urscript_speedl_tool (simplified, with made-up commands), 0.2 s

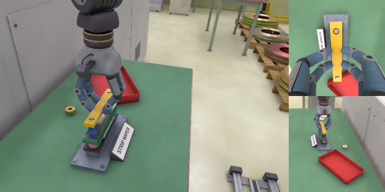R -85 314 446, -1 100 0, -98 -1 20, 16, tips 18 -16 146, 18 16 146, -18 16 146, -18 -16 146. Base. Camera 433, 3 54 84, 100 -6 0

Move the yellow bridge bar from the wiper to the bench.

speedl(in_tool([-0.001, -0.006, -0.139, 0.00, 0.00, 0.00]), a=5)
rq_move(252)
set_thumb([0.000, 0.000, 0.000])
set_index([0.000, 0.000, 0.000])
set_middle([0.000, 0.000, 0.000])
set_ring([0.000, 0.000, 0.000])
set_base([0.000, 0.000, 0.00])
